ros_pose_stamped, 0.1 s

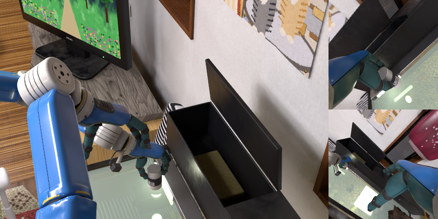R 449 -153 497, 0 0 -100, 100 0 0, 96, tips 15 -12 123, 21 106 124, 4 106 125. L 609 63 142, 14 -1 -99, -99 7 -14, 35, tips 15 -16 125, 21 -67 125, 4 -66 125. Camera 323 -806 1135, 26 73 -63, 94 -35 -1
right_pose: {position: {x: 0.4493, y: -0.1532, z: 0.4972}, orientation: {x: 0.707, y: 0.707, z: -0.002, w: 0.000}}
right_gripper: {position: 0.0960}
right_thumb: {thumb_x: 0.0150, thumb_y: -0.0120, thumb_z: 0.1231}
right_index: {index_x: 0.0212, index_y: 0.1056, index_z: 0.1243}
right_middle: {middle_x: 0.0040, middle_y: 0.1063, middle_z: 0.1253}
left_pose: {position: {x: 0.6085, y: 0.0629, z: 0.1418}, orientation: {x: -0.679, y: 0.731, z: -0.052, w: 0.049}}
left_gripper: {position: 0.0351}
left_thumb: {thumb_x: 0.0152, thumb_y: -0.0163, thumb_z: 0.1246}
left_index: {index_x: 0.0209, index_y: -0.0669, index_z: 0.1255}
left_middle: {middle_x: 0.0040, middle_y: -0.0660, middle_z: 0.1250}

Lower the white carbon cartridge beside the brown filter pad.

right_pose: {position: {x: 0.4490, y: -0.1533, z: 0.4972}, orientation: {x: 0.707, y: 0.707, z: -0.001, w: 0.000}}
left_pose: {position: {x: 0.6254, y: 0.0682, z: 0.1919}, orientation: {x: -0.684, y: 0.726, z: -0.051, w: 0.049}}
left_gripper: {position: 0.0203}
left_thumb: {thumb_x: 0.0162, thumb_y: -0.0343, thumb_z: 0.1215}
left_index: {index_x: 0.0203, index_y: -0.0556, index_z: 0.1225}
left_middle: {middle_x: 0.0043, middle_y: -0.0600, middle_z: 0.1230}
